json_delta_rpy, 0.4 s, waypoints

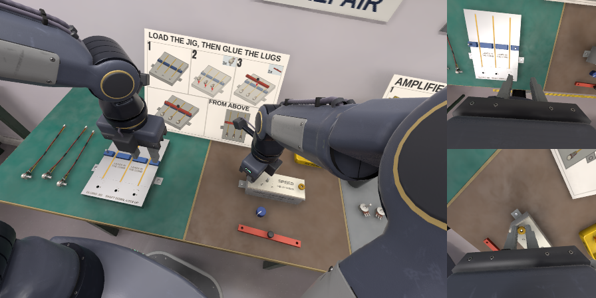R 465 -126 69, 1 0 -100, 95 -32 1, 17. L 351 123 163, 0 0 -100, 22 -98 0, 37. Base. Camera 178 -111 575, 54 16 -83, 40 -91 8

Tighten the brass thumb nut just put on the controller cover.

{"right": {"position": {"x": -0.8, "y": -0.5, "z": 0.0}, "rotation": {"roll": -0.1, "pitch": 0.0, "yaw": -0.1}, "grip": 0.27}, "left": {"position": {"x": -0.1, "y": -0.8, "z": 0.1}, "rotation": {"roll": 0.1, "pitch": -0.7, "yaw": 0.0}}, "base": {"forward": 0.2, "left": -0.7, "turn_left": 0.0}}
